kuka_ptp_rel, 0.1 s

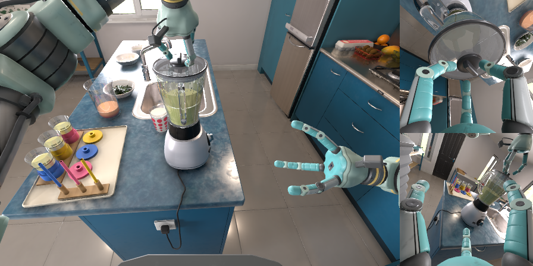R joints 3 50 6 116 153 -74 48, 393 -211 292, 21 98 1, 98 -21 0, 142, tips 0 -82 146, 71 41 147, -71 41 146. L joints 106 10 -72 64 119 -124 5, 649 48 436, 40 -2 -91, 0 100 -2, 48, tips 0 36 146, 25 -15 146, -26 -15 147. Torso joints 502. Base. Head 0 43. Camera 109 -2 643, 73 0 -68, 0 -100 0

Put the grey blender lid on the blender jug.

L: PTP_REL {A1 1.33, A2 0.08, A3 -0.27, A4 0.00, A5 1.79, A6 -0.96, A7 0.79}
L: GRIP(47.1)
L: SET_index({index_x -1.7, index_y 1.0, index_z 0.5})
